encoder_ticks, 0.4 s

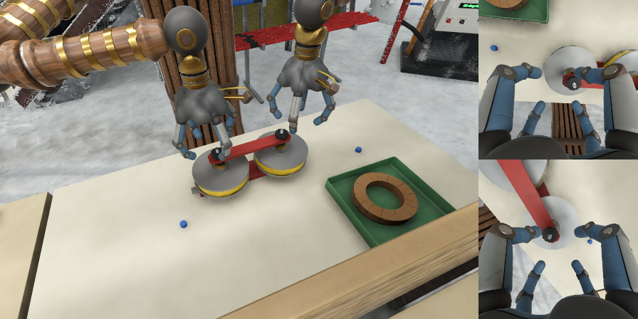R joints 45 76 -93 124 77 -95 150, 544 -122 194, 0 0 -100, 32 -95 0, 94, tips 0 -58 179, 56 0 179, 1 56 179, -56 1 179. L joints 45 100 -108 125 88 -70 -142, 541 151 194, 0 0 -100, 74 -67 0, 93, tips 0 57 179, 56 -1 179, -1 -56 179, -56 0 179. Torso joints 429. Base. Camera 1024 -192 627, -66 21 -73, 36 93 -6
2559,2918,994,3455,2926,966,3751,94,0,-58,179,56,0,179,1,56,179,-56,1,179,2557,3186,824,3474,3045,1254,427,93,0,57,179,56,-1,179,-1,-56,179,-56,0,179,429,0,0,2048

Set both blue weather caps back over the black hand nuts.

2598,2956,978,3425,2945,1006,3327,139,0,-79,179,80,0,179,0,80,179,-80,0,179,2639,3193,818,3462,3055,1264,771,139,0,79,179,80,0,179,0,-79,179,-80,0,179,429,0,0,2048
